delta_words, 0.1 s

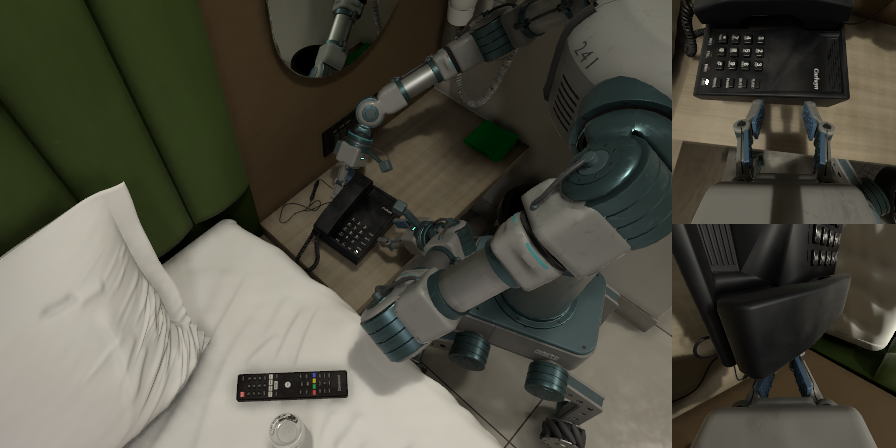R -22 1025 746, -37 74 -56, -47 -67 -57, 0. L 106 1027 633, -51 69 51, 63 -10 77, 50. Base. Camera 1106, -2 84 54, 100 3 0

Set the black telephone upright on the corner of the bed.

R right 4 up 39 near 15 tipnear 1 cw 1 tipright 1 L left 16 up 41 near 8 cw 3 tipleft 1 close 1 B500500500
